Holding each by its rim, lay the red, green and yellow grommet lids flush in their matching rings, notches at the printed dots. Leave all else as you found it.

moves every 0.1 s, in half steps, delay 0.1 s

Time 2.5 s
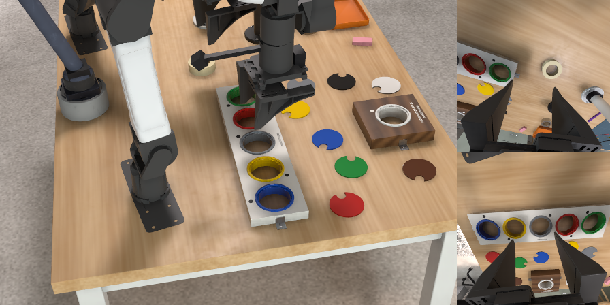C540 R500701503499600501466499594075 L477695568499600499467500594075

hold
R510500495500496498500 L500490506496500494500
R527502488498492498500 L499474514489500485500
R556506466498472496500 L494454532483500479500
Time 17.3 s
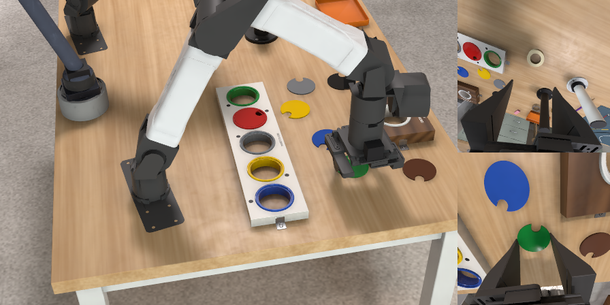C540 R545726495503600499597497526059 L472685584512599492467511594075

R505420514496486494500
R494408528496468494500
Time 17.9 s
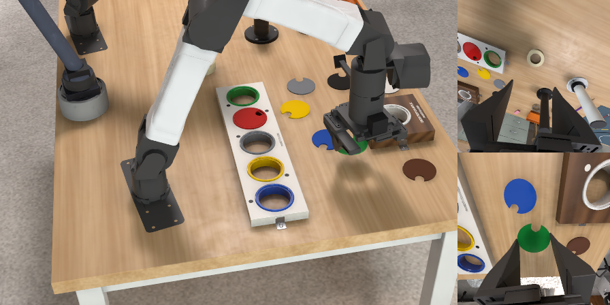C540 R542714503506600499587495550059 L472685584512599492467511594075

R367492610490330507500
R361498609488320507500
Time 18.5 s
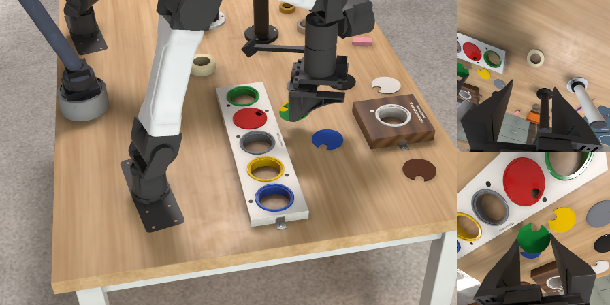C540 R516714528503600498494502600059 L472685584512599492467511594075

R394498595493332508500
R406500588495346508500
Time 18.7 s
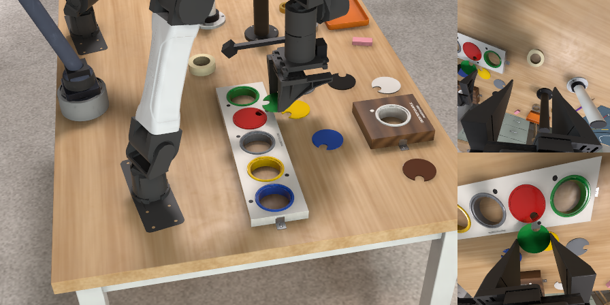C540 R508714536503600499458502591059 L472685584512599492467511594075

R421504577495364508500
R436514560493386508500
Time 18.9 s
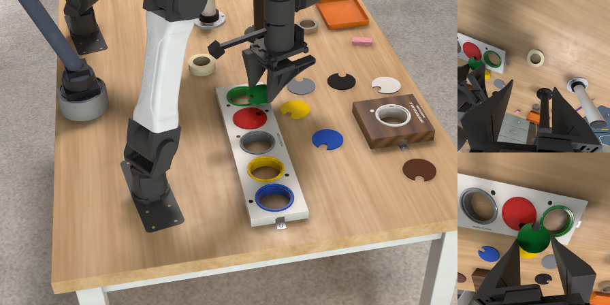C540 R501714541502600499432503573059 L472685584512599492467511594075

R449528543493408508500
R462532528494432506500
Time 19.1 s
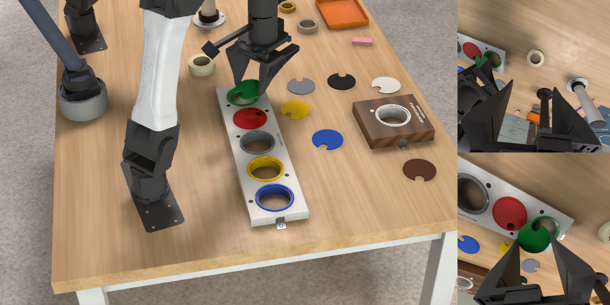C540 R497715545502600498417503555059 L472685584512599492467511594075

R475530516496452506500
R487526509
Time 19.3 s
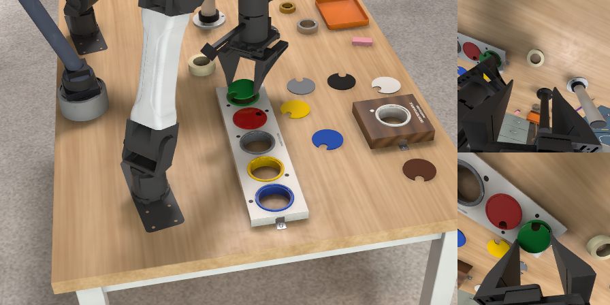C540 R494716547501600497410502544059 L472685584512599492467511594075

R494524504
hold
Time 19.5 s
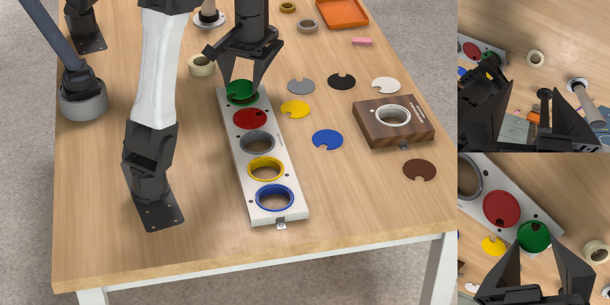C540 R494717548501600497408502539059 L472685584512599492467511594075

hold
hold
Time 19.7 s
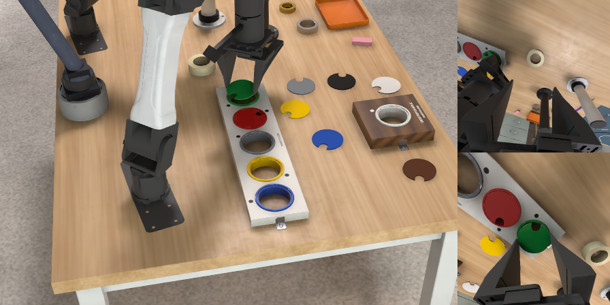C540 R494717548501600497408502538059 L472685584512599492467511594075

hold
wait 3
R502510498492502503500
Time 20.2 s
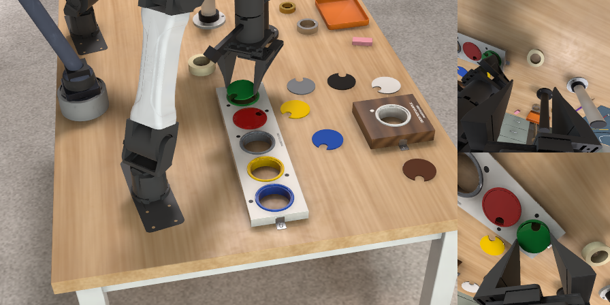C540 R494717548501600498408502538059 L472685584512599492467511594075

R510502497486506505500
R512500497479508509500
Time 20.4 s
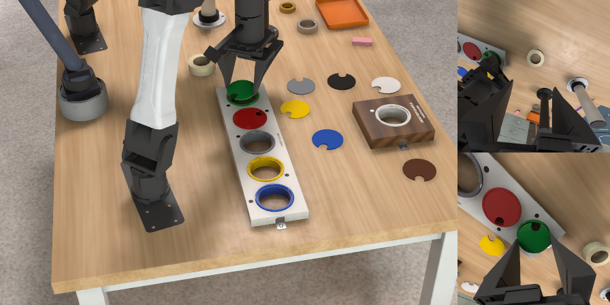C540 R495718547500600495408502538059 L472685584512599492467511594075

R514494501475510512500
R510492499475510510500
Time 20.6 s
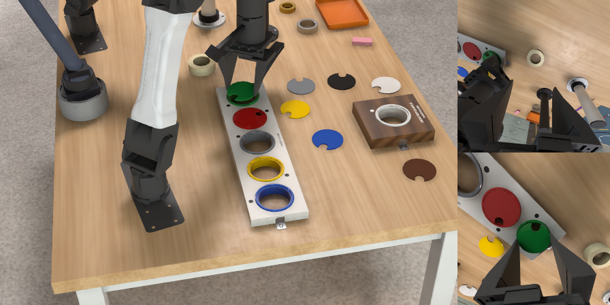C540 R496718549498600492408502539059 L472685584512599492467511594075

R505494490477508511500
hold
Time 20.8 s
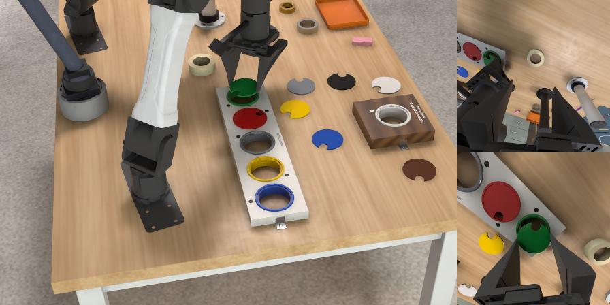C540 R497717550497599490409501540059 L472685584512599492467511594075

R497498482
hold
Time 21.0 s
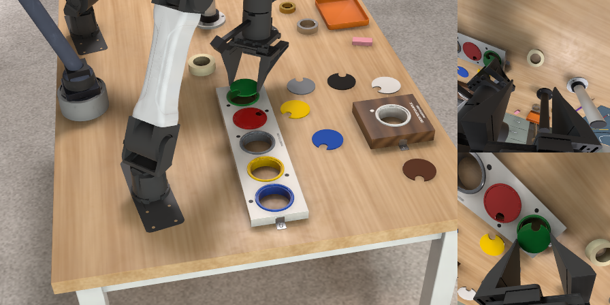C540 R496717548495599486409501541059 L472685584512599492467511594075

R503498492492504501500
hold
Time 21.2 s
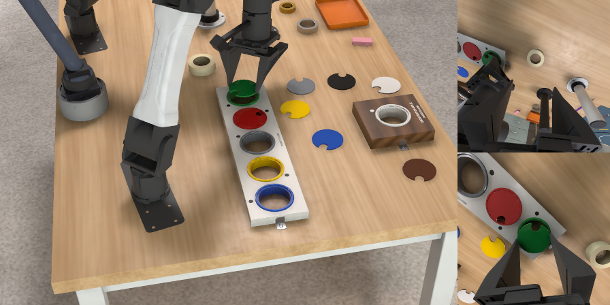C540 R496717548494599485409501541059 L472685584512599492467511594075

hold
hold
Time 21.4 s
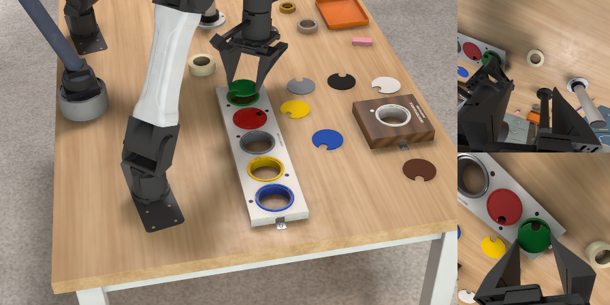C540 R496717548494599485409501541059 L472685584512599492467511594075

R502510498498502500500
R500516498500500500500
R500520498
R500524498502500498500
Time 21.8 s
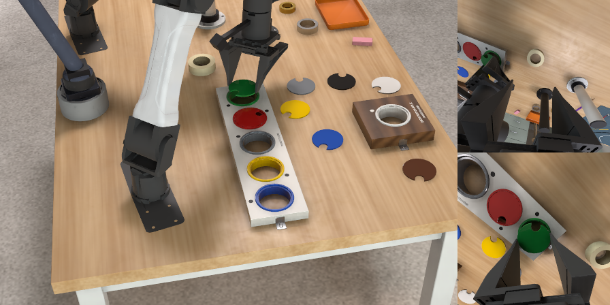C540 R496717548494599485409501541059 L472685584512599492467511594075

R500524496
R500522498
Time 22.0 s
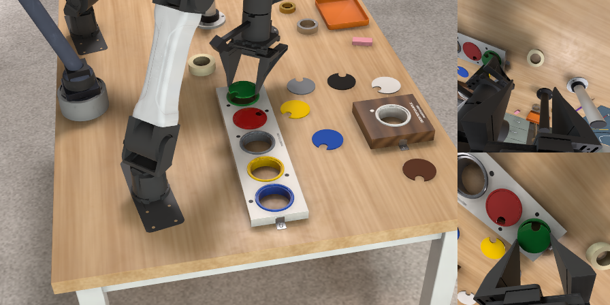C540 R495718547494599485409501541059 L472685584512599492467511594075

R502516500
R502512500
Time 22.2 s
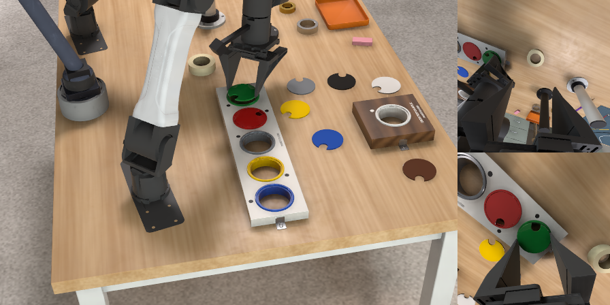C540 R495719547494599485409501541059 L472685584512599492467511594075

R500512496500500500500
R499512492498500502500
